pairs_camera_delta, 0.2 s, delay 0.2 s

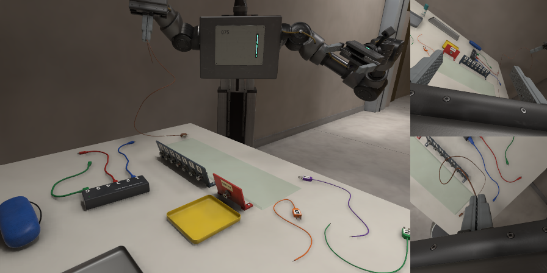R -179 -302 818, -8 100 -1, -99 -8 -13, 1. L 412 -231 800, -82 26 -50, -53 -66 53, 110. Base. Camera 363, 0 -94 -34

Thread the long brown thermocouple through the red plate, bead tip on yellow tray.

R: position x=+1 y=+0 z=+0 rotation rx=+0.0 ry=+0.0 rz=+0.1 grip=-1 | L: position x=+1 y=+0 z=+1 | base forward=+28 left=+3 turn_left=+13.0
